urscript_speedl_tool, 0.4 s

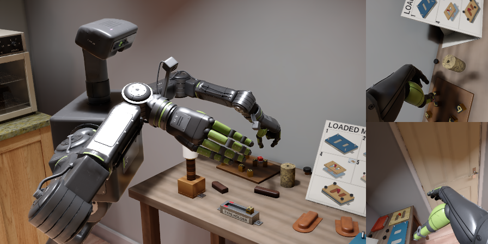R 92 369 935, 82 53 21, 33 -15 -93, 96, tips 15 -12 123, 21 106 124, 4 106 125, -13 107 122, -28 104 102. L 284 679 1659, -6 94 34, -99 0 -15, 14, tips 15 -26 124, 15 -68 125, 6 -44 74, -10 -40 66, -22 -39 60. Base. Camera 810, -1 33 94, 100 4 0

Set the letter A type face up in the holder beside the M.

speedl(in_tool([0.000, 0.000, 0.000, 0.00, 0.00, 0.00]), a=5) # right
rq_move(0) # right
set_thumb([0.000, 0.000, 0.000]) # right
set_index([0.000, 0.000, 0.000]) # right
set_middle([0.000, 0.000, 0.000]) # right
set_ring([0.000, 0.000, 0.000]) # right
set_little([0.000, 0.000, 0.000]) # right
speedl(in_tool([-0.024, -0.011, 0.025, -0.22, 0.08, -0.68]), a=5) # left
rq_move(216) # left
set_thumb([0.000, 0.000, 0.000]) # left
set_index([0.000, 0.000, 0.000]) # left
set_middle([0.000, 0.000, 0.000]) # left
set_ring([0.000, 0.000, 0.000]) # left
set_little([0.000, 0.000, 0.000]) # left
set_base([0.000, 0.000, 0.000])
